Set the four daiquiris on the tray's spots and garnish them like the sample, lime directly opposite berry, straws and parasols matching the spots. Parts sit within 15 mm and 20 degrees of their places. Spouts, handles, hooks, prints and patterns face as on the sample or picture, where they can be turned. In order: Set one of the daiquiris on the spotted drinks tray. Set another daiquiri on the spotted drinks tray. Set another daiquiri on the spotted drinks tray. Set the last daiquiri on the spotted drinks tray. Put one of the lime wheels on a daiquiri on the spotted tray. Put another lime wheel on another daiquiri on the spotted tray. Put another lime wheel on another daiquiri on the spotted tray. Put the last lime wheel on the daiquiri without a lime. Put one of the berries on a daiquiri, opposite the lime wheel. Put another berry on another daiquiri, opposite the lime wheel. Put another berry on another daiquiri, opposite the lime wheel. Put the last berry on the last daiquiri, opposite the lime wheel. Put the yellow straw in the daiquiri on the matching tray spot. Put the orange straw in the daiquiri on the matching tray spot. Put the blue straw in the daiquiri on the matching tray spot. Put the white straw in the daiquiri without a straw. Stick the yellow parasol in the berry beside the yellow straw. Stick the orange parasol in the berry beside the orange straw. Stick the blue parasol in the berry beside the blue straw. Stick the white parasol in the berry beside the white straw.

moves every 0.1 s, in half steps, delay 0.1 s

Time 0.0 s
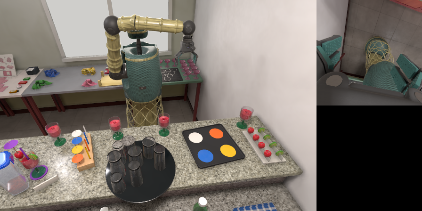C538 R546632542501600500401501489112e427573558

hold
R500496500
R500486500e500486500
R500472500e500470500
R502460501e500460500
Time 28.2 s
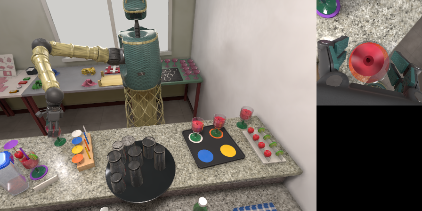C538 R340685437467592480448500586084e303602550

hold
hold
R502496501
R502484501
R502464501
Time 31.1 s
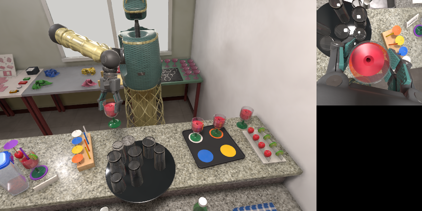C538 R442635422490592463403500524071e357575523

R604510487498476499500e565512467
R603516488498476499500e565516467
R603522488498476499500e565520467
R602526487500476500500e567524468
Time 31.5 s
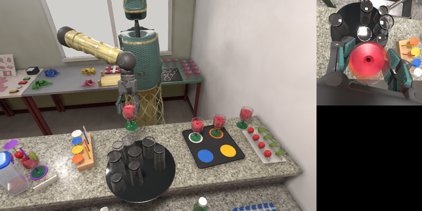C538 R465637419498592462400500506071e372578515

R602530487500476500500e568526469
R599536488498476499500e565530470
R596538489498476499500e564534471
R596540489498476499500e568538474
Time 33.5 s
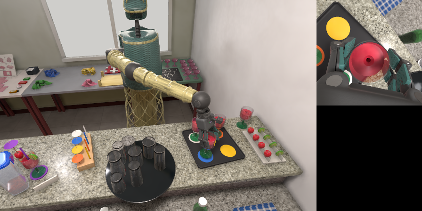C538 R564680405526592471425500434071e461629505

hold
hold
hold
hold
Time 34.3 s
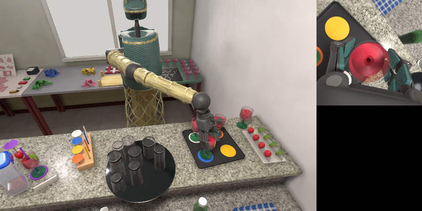C538 R563680405526592471425500434071e461629505

hold
R501508503
R501518503
R501518503
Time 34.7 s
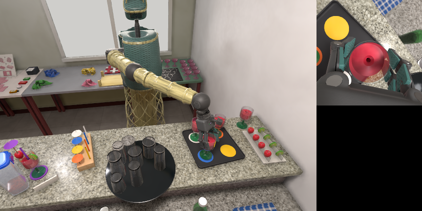C538 R564682405526592471425500434071e461629505

R501514503
R501506503
hold
hold
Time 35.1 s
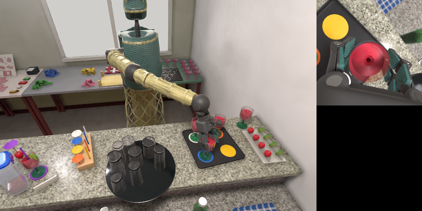C538 R564684405526592470425500434071e461630504

R500506500501500498525
hold
hold
hold
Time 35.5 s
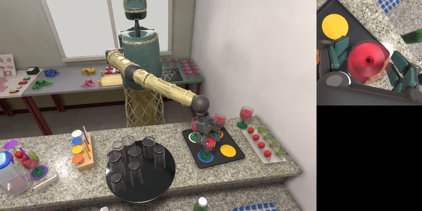C538 R563685405526592471425500434096e460630504

R502494501
R502480501
R499462502
R499448506e499480502
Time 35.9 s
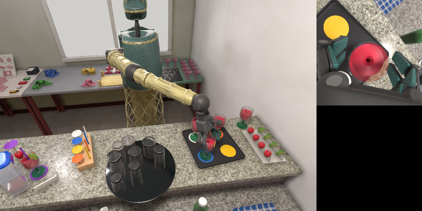C538 R564682405526592471425501434096e461630504

R495444516501500503500
R484452544506496506500
R475464576510494511500
R466476594512492512500e423440483
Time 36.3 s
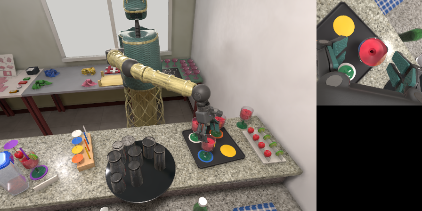C538 R562671412524593474426500433096e457622504

R462484604513492513500e426448487
R464492605513492513500e437454492
R465496607515490514500e445458497
R465494607515490514500e453462500
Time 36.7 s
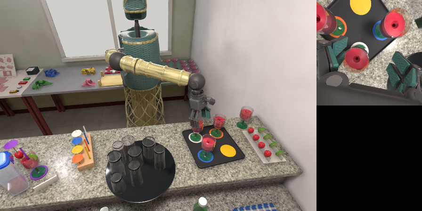C538 R554668434516597482430499428096e441609501

R463494606515492514500e460466501
R463494606517492515500e466470502
R465494607517490515500e469472505
R467498600515492514500e472478504
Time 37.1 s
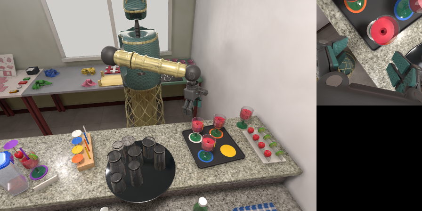C538 R547667458507599493435499424096e431601502

R472502588512494512500e480484502
R479510565509496508500
R486514538
R494512517503498502500
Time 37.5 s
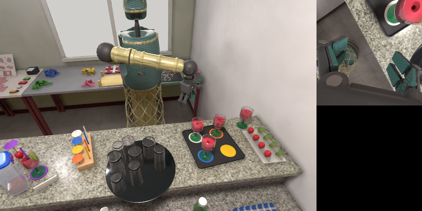C538 R542668474501600500438500421096e425596502

hold
hold
hold
hold
hold
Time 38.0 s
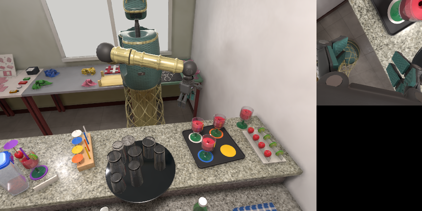C538 R541669476500600501439501421096e425596502

B505500505
B514500513
B523500521
R504506493 B531501529
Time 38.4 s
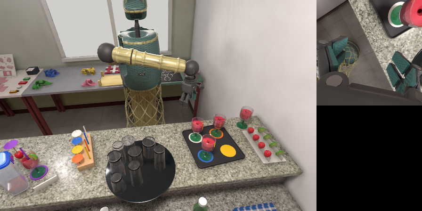C538 R546668475501600500441501419096e428596499

B539501538
R503500502 B546502543
R504500500 B551502548
B555502550
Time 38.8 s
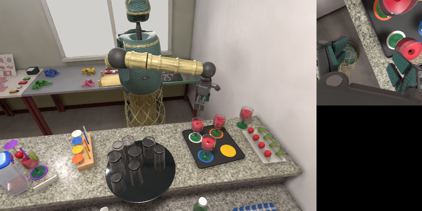C538 R569668469501600501451501413096e447596480

B558503553
B558503555
B557503552
B554503549
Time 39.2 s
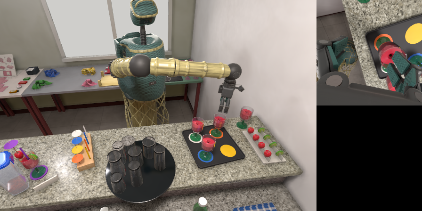C538 R601669464500600501466501406096e478596457

R498498503 B551502546
B545502540
B537502535
B530501528
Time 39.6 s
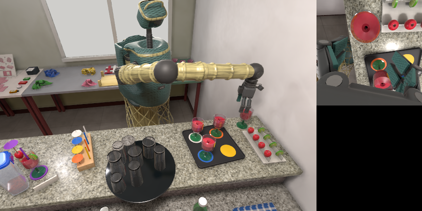C538 R628669465500600501479501402096e508596440

B520501517
R493496500 B511501510
hold
hold
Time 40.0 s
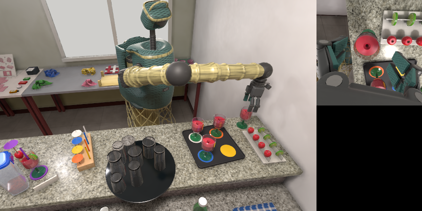C538 R637669465500600501484501401096e522596434

hold
hold
hold
hold
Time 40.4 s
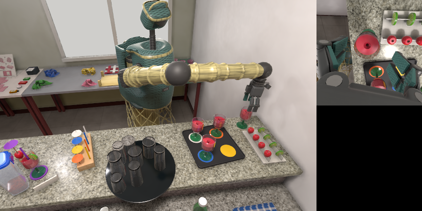C538 R637669466500600501484501401096e522596434

hold
hold
hold
hold
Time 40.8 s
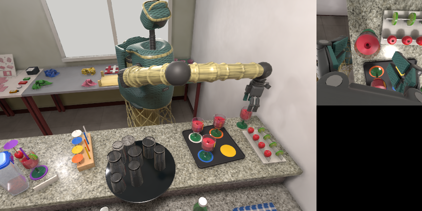C538 R637669466500600501484501401096e522596434

R502506501 B500500500
R502512504
R502516504
R502514504
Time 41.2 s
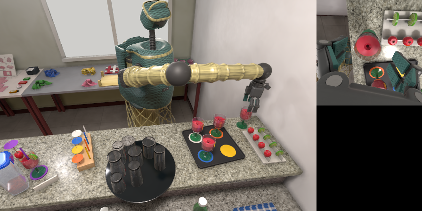C538 R637670466500600501484501401096e522597434

R501508503
hold
hold
hold
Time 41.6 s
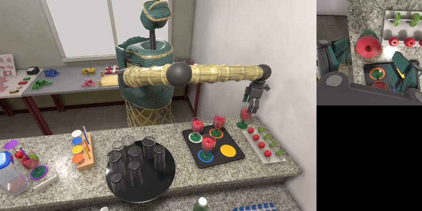C538 R637672467500600501484501401096e523597434

R503512502
R504528505
R502546504e509522496
R500552500e510528492
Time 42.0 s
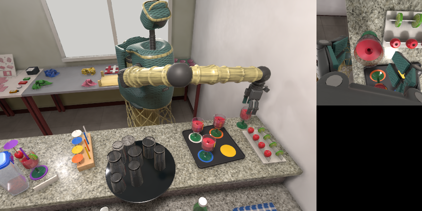C538 R638676467500600501484501401096e524598434

R500546500e507524493
R499532502498500499500e505514496
R499516502
hold
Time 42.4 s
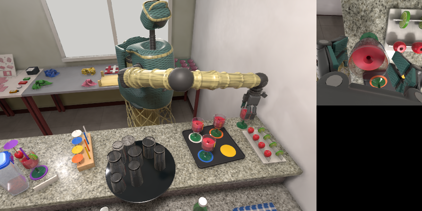C538 R638685467500600500484500401096e525603433

R500500500
hold
R500500500500500500468
hold
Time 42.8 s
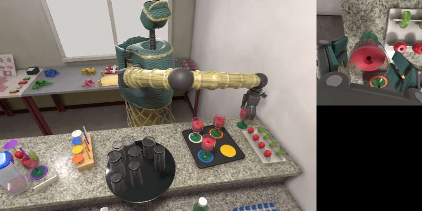C538 R638686467500600500484500401096e525604433

hold
hold
hold
hold
R500498500
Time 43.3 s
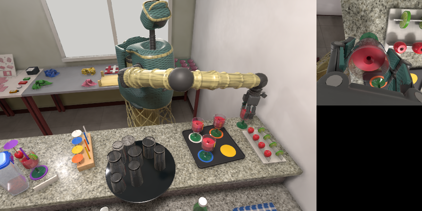C538 R638685467500600500484500401070e525604433

R500486500
R498468499
R490448489
R481432477e470472491
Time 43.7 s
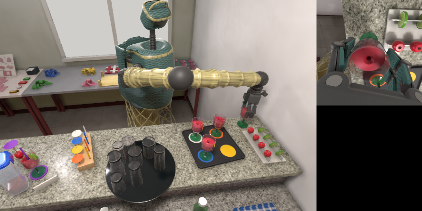C538 R638681467500600500484500401070e525602433

R468432457e457476478
R453444438e443478470
R446462427502500501500e436486463
R442480422e435494460
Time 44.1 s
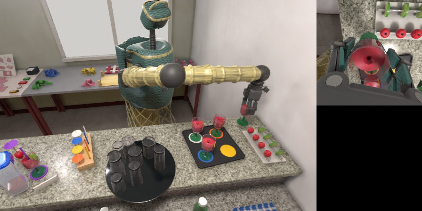C538 R629668456501600500484500401070e515596429

R441494420e435500460
R441504420e435506460
R440514421e436510463
R442520422e439512465
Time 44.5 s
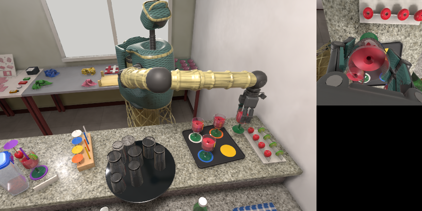C538 R616668438500600500484500401070e500596420

R444524423e441518466
R445526424e442518469
R451530435e450518474
R457530443e457518478
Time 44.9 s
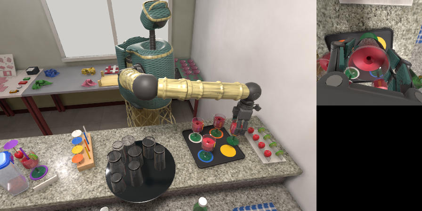C538 R604674421500600501484501401070e487600412

R471526463
R484520481
R495510492
R500502500
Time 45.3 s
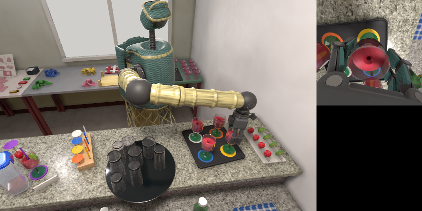C538 R598680414500600500484500401070e480603409

hold
hold
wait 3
R501496503
hold
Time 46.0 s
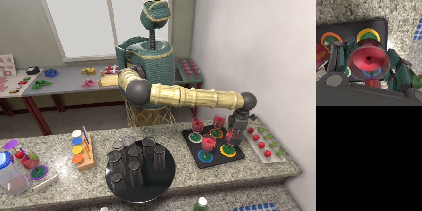C538 R598680414500600500484500401070e480603409

hold
hold
R501508503
R501518503
R501520503
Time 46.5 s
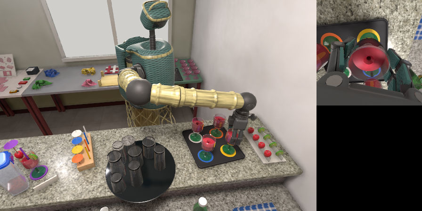C538 R598682414500600500484500401070e480603409

R502514501
hold
R500502500
hold
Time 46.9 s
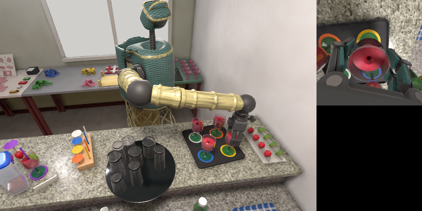C538 R598684415500600500484500401070e481604409

R500502500
R500504500500500500526
hold
hold
hold
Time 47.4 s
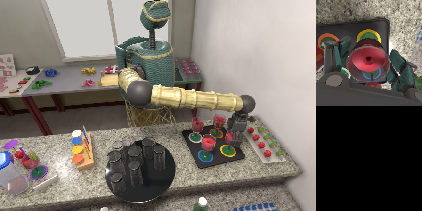C538 R598685414500600500484500401093e481605409

R499496502e499506497
R499482502e498500499
R502468501e498488503
R504454500e500480507
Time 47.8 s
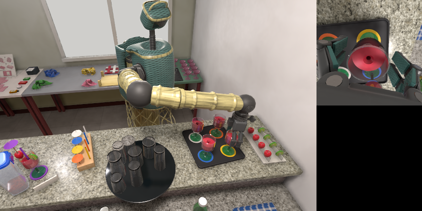C538 R598683414500600500484500401096e480605408

R512450500500498500500e506482509
R536464494500496500500e530494512
R564484488499492497500e554508515
R587508485500490496500e571522518
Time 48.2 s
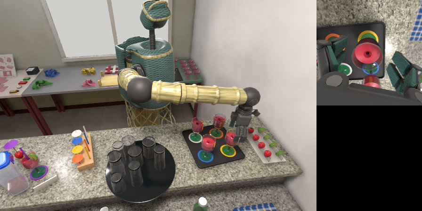C538 R602674414500600500486500401096e483602410

R598520485500488496500e583532521
R602526483500488493500e589538524
R602528483498488492500e589544527
R599530483498488492500
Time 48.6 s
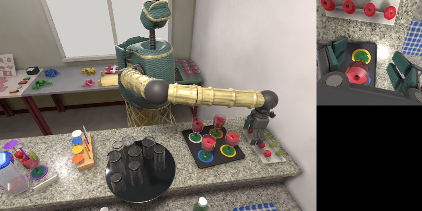C538 R622677410503600501494501400096e501608415

R602530483498488492500
R603530481498488492500
R601528484497488493500
R591530485497490493500e592558556
